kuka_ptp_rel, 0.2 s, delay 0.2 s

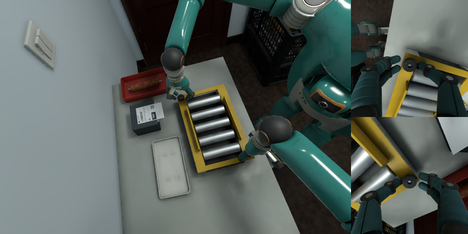R joints 89 83 -78 103 -85 77 -88, 477 -343 873, -2 0 -100, 61 -79 -1, 37, tips 0 -27 145, 12 26 146, -12 27 146. L joints 106 39 -82 109 -91 81 89, 399 2 875, 1 1 -100, 100 -6 1, 37, tips 0 27 146, 12 -26 147, -12 -26 147. Torso joints 439. Base. Camera 634 30 1547, -12 -41 -90, -84 52 -13

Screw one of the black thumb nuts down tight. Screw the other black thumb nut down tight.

R: PTP_REL {A1 0.21, A2 -0.11, A3 -0.16, A4 0.13, A5 -0.31, A6 0.23, A7 -22.66}
R: GRIP(27.3)
R: SET_thumb({thumb_x 0.0, thumb_y 2.6, thumb_z 0.0})
R: SET_index({index_x 0.0, index_y -2.1, index_z 0.0})
R: SET_middle({middle_x 0.0, middle_y -2.5, middle_z 0.0})
L: PTP_REL {A1 0.07, A2 0.09, A3 -0.02, A4 0.03, A5 0.07, A6 -0.10, A7 23.10}
L: GRIP(26.6)
L: SET_thumb({thumb_x 0.0, thumb_y -2.6, thumb_z 0.0})
L: SET_index({index_x 0.0, index_y 2.4, index_z 0.0})
L: SET_middle({middle_x 0.0, middle_y 2.5, middle_z 0.0})
